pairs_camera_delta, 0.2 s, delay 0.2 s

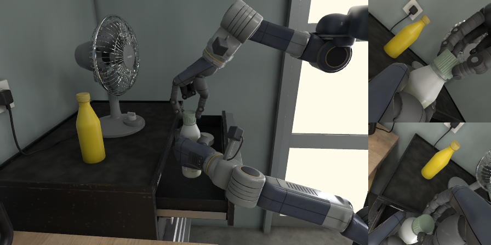R 14 -24 641, 3 92 39, -96 -8 27, 23, tips 16 27 124, 23 67 125, 6 63 125, -10 43 56, -22 41 51. L 18 27 715, 2 -40 91, 100 6 0, 0, tips 19 -47 114, 23 -56 118, 5 -35 97, -11 -44 108, -34 -90 109. Camera 1351, -3 -92 -38

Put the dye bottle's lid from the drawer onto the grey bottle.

R: position x=+0 y=+0 z=+0 grip=+7 thumb thumb_x=+0 thumb_y=-4 thumb_z=+0 index index_x=+0 index_y=+4 index_z=+0 middle middle_x=+0 middle_y=+4 middle_z=+0 ring ring_x=+0 ring_y=+0 ring_z=+0 little little_x=+0 little_y=+0 little_z=+0 | L: position x=+0 y=+0 z=+0 rotation rx=-0.4 ry=-0.1 rz=+0.1 thumb thumb_x=-1 thumb_y=-22 thumb_z=-14 index index_x=-1 index_y=+10 index_z=-5 middle middle_x=+0 middle_y=+5 middle_z=-8 ring ring_x=+0 ring_y=+0 ring_z=+0 little little_x=-1 little_y=-1 little_z=+0
